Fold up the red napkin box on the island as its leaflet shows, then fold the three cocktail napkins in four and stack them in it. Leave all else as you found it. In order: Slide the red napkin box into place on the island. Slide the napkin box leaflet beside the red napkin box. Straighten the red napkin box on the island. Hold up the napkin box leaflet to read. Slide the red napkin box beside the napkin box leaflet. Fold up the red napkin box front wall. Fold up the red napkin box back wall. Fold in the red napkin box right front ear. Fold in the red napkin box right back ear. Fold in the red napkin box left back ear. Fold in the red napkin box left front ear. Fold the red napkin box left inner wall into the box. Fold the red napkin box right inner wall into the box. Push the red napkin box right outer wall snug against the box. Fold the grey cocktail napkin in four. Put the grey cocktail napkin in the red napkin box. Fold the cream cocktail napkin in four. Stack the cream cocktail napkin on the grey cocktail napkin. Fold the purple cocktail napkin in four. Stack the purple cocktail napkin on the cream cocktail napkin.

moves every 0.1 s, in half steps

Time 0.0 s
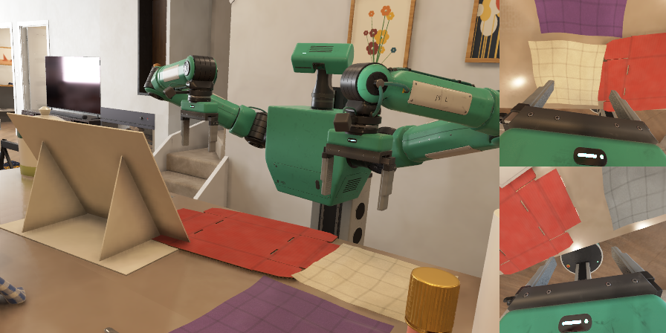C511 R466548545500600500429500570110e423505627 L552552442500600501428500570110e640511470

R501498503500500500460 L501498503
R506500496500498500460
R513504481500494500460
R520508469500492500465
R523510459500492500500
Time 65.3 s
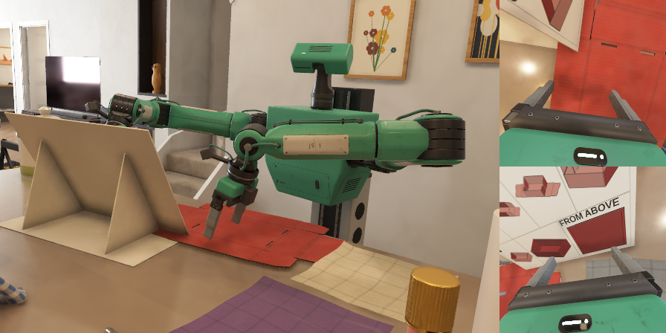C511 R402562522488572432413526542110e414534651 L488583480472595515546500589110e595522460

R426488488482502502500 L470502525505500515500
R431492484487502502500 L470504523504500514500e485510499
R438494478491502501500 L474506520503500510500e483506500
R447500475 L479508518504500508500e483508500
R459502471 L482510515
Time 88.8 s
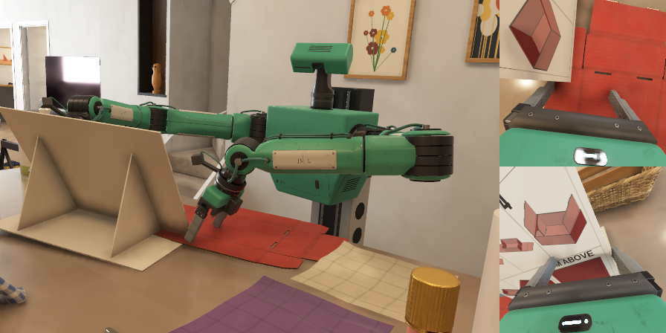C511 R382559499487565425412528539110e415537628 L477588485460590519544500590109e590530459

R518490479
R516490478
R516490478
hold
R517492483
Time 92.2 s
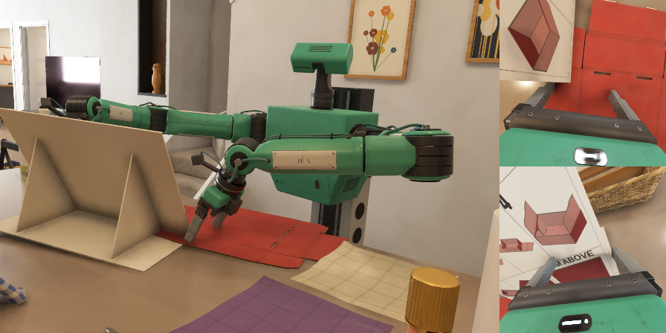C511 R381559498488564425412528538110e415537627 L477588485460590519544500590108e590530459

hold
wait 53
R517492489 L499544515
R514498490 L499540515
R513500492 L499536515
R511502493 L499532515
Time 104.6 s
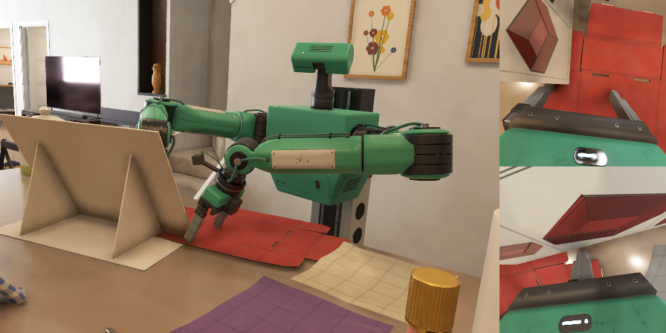C511 R441588500495599491411500545000e427529596 L477589487460590520545501589110e589529459

hold
hold
R501502503
R501504503
R501506504
R501506504
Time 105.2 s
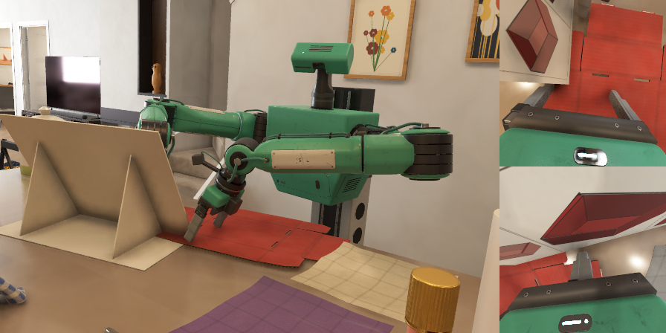C511 R441589500495599491411500545000e427529596 L477589487460590520546501589110e589529459

R501506503
R501506503
R502504507
R503500510
R505498510
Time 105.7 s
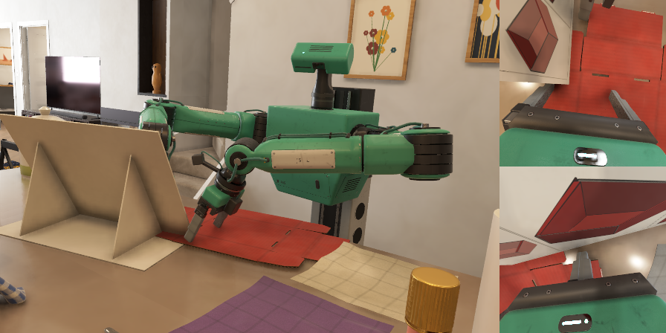C511 R441590501495599491411500545000e426530597 L477589487460590520546501589110e589529459

R505498510
R504500512
R505500515 L501506504500498500490
R505500515 L502494507500498500500
R506498513 L502482513502500501500
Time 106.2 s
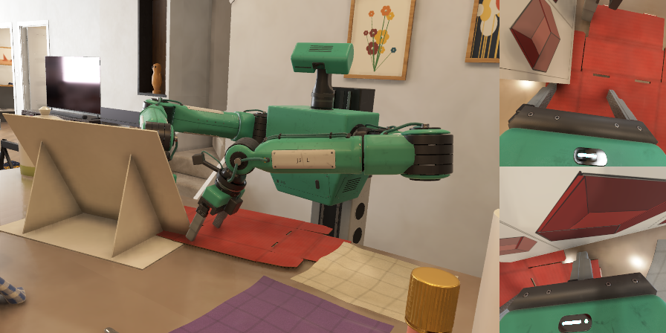C511 R442590503495599490411500545000e425530599 L477589487461590520546500589100e590529459

L506468525
L513466536501502503500
R504498508 L515470548
R503498510 L517474555501502503500
R503498510 L517482559501504503500e501484503
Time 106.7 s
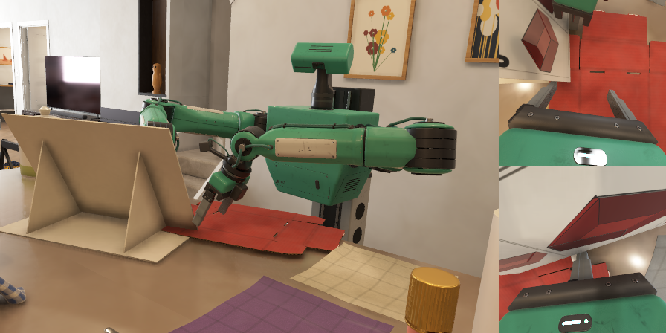C511 R443590505495599491411500545000e425530601 L480582497460589522547500588100e591526459

R506500508 L520488564503504503500
R508500507 L520496564503504503500
R506498506 L519502560
R506498508 L517508555501504503500
R505498510 L514514550501504503500
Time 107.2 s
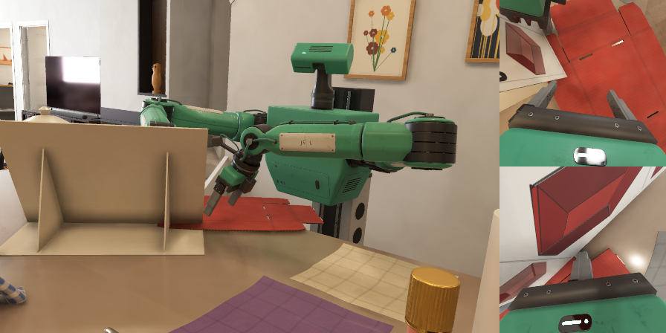C511 R444590507495599491411500545000e424530602 L485581513458587524549499587100e591524460

R505498510 L511522536501502503500
R506500508 L509526522e494506500
R504500506 L505516510e496506499
L502504505e496502501
hold
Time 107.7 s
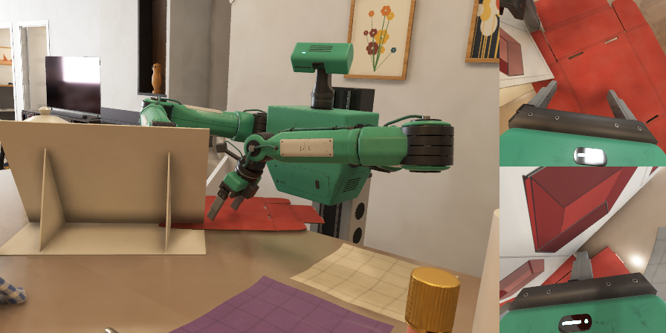C511 R445590508495599491411500545000e424529603 L486586518457587525550500587100e590525460

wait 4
L499498502
hold
hold
hold
R499484508
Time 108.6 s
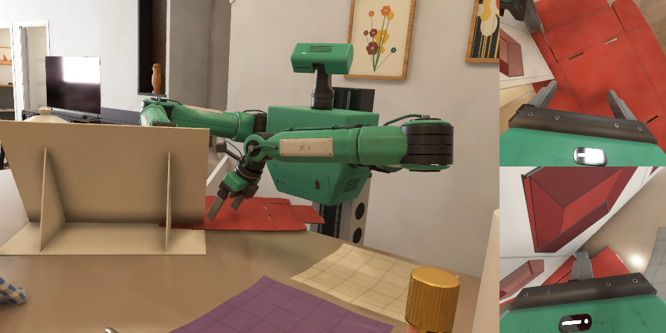C511 R445590508495599491411500545000e424530603 L486586518457587525550499587100e590524460

R497470514e499482510
R494460523500502500500
R492460533500502500540 L501498504500498500500
R487462542500502500540 L500496511500492500500
R483466547500502500540 L498494518500484500500
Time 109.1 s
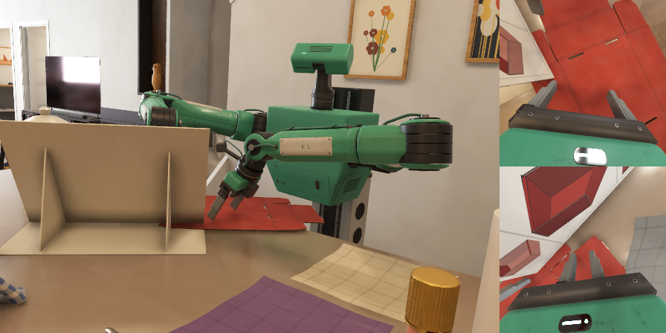C511 R442580516495599491412500547036e422524610 L486585519456587524546499589100e589524460

R481468553500502500525 L496494524500478500500
R481474555500502500500 L494494528500478500500
R481480555500502500500 L491492531500478500500
R482484551500502500500 L487490529497478501500
R485486543 L484492533497480501500
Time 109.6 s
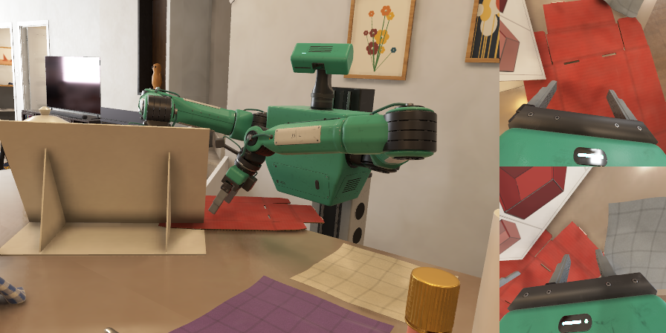C511 R437575529495599490412500548050e418522624 L483584526452587513527500596100e582519462

R490488535 L482494534500480500500
R495494520 L480494531500478500500
L477496528500478500500e448484520
L475498527499480502500e447484524
L474500527499480502500
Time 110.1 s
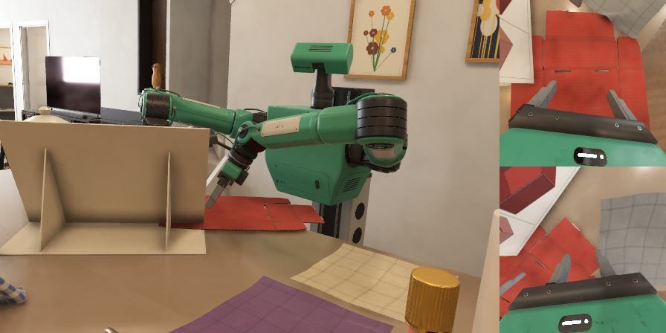C511 R435574533495599491412500548050e417522628 L476583534450587504508500600100e569515467

L472504524500478500500
L474506520500478500500
L476510515500482500500
L479512512499486502500
L485514507499492502500
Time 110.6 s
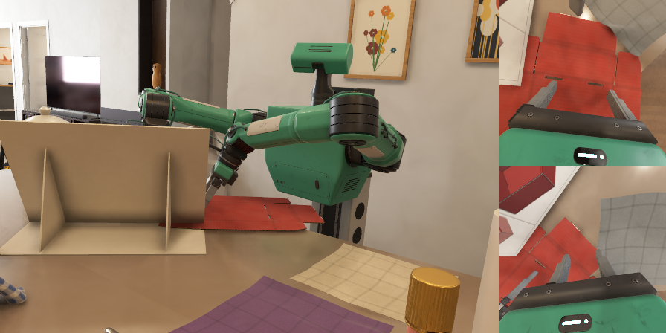C511 R435574533495599491412500548050e417522628 L469586538450587496492500600100e556515473

L490514505
hold
L500502500
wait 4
R504498501
R504498499 L504496499
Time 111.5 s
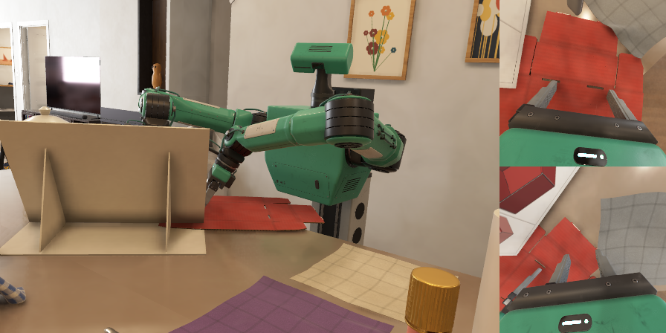C511 R436574533495599491412500548050e417522628 L468588539450587495491500600100e554516474

hold
hold
hold
L502500501
L502508501
L502516501
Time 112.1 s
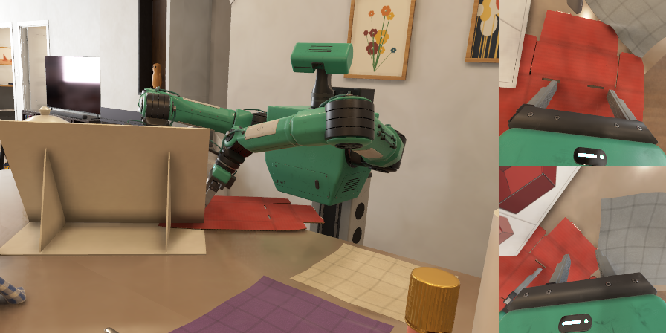C511 R436574533495599491412500548050e417522628 L468588538450587495491500600100e554517473

L502516501
L502520501
L502522501
L502524501
L502526501
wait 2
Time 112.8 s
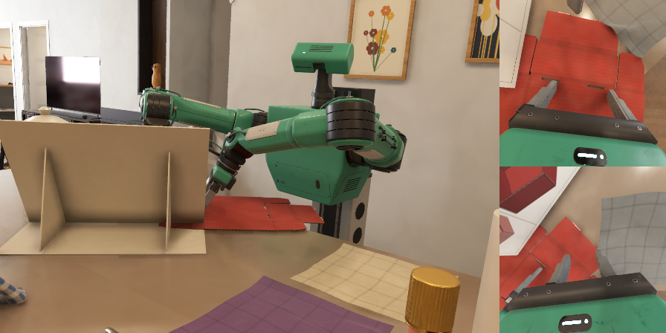C511 R436574533495599491412500548050e417522628 L468589538448586495491500600100e554518473

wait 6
L503526499
L505526498501504496500
L506526494501506496500
L508526490500508494500
L508526488500510494500
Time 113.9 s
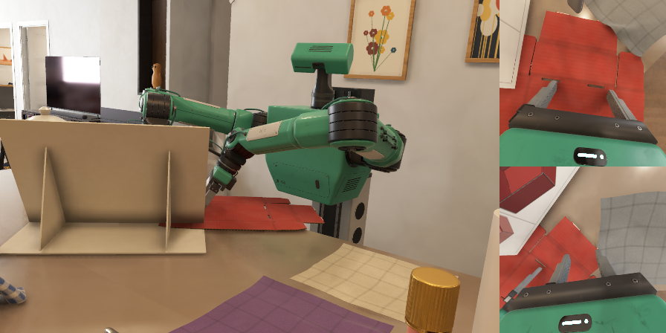C511 R436574533495599490412500548050e417522628 L468588538448586497493500600099e556518472

L510528484499510496500
L511528481499510496500
L511526481499510496500
L511526481499510496500
L511528481500512494500
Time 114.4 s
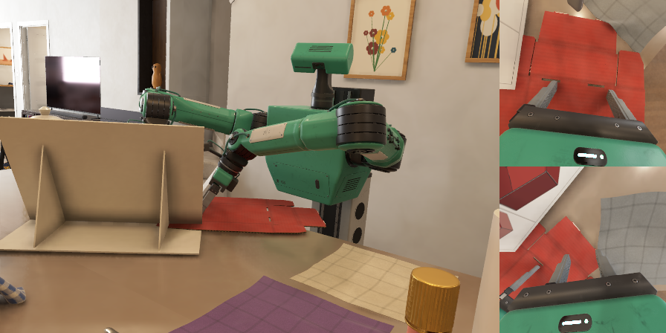C511 R436574533495599490412500548050e417522628 L470589536448585501501500600099e560519470

L513528481500512494500
L514528479499510496500
L514528479499510496500
L514528478500512494500
L514528478500512494500
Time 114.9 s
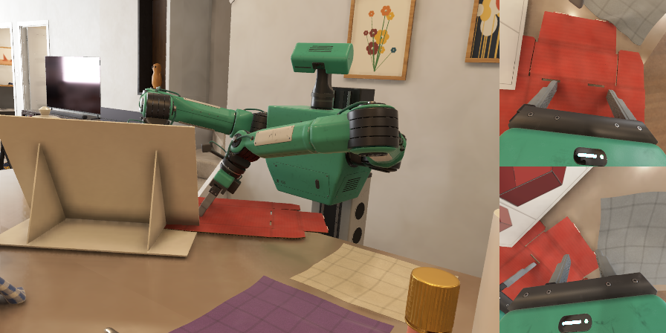C511 R436574533495599490412500548050e417522628 L472589533448585506512500599099e566520467

L514528478500512494500
L514530479500512494500
L514530479500512494500
L514530478500512494500
L514530478498510495500
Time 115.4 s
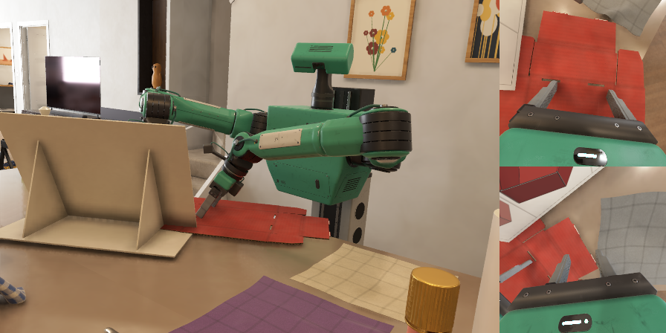C511 R436574533495599490412500548050e417522628 L474589529449585512523500597099e571521465

L514530478499510496500
L514530478500512494500
L514528478498512493500
L514530479498512493500
L514530479498510493500
